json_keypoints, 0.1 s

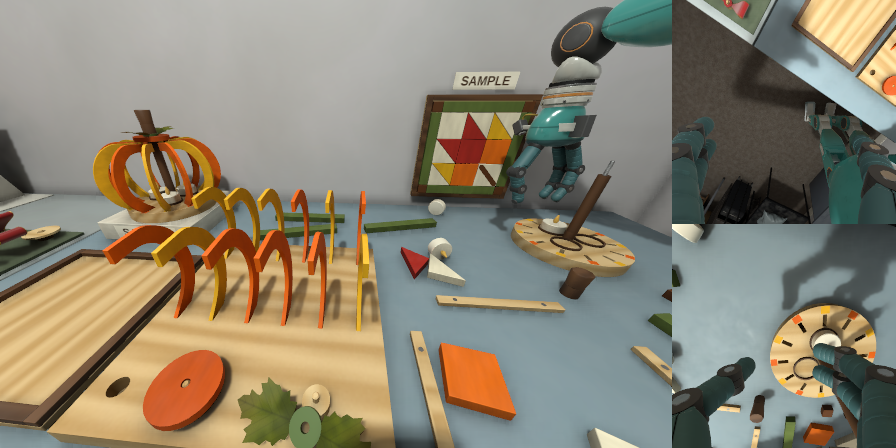R 391 -553 81, -10 0 -99, -26 -96 2, 54, tips 0 -36 145, 12 35 147, -12 35 146. L 299 371 316, 0 0 -100, 0 -100 0, 126, tips 0 75 145, 12 -74 147, -12 -74 147. Base. Head -25 29. Camera 190 -39 234, 79 -37 -48, -43 -90 0
{"right": {"points": [403.6, -553.4, 200.7, 401.3, -517.2, 80.4, 381.6, -588.9, 82.2], "thumb": [0.0, -36.2, 145.3], "index": [11.5, 35.4, 146.6], "middle": [-11.5, 35.2, 146.3]}, "left": {"points": [298.7, 370.7, 436.1, 299.4, 297.5, 316.2, 299.0, 443.6, 316.1], "thumb": [0.0, 75.1, 145.4], "index": [11.5, -74.0, 146.6], "middle": [-11.5, -74.0, 146.6]}, "base": [0.0, 0.0, 0.000], "head": [-0.441, 0.499]}

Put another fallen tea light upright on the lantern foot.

{"right": {"points": [402.4, -493.8, 197.3, 408.2, -458.4, 76.9, 385.5, -529.6, 78.1], "thumb": [0.0, -36.5, 145.3], "index": [11.5, 35.9, 146.6], "middle": [-11.5, 36.0, 146.3]}, "left": {"points": [298.9, 371.0, 436.3, 299.6, 297.7, 316.4, 299.2, 443.8, 316.2]}, "base": [0.1, 0.1, 0.000]}
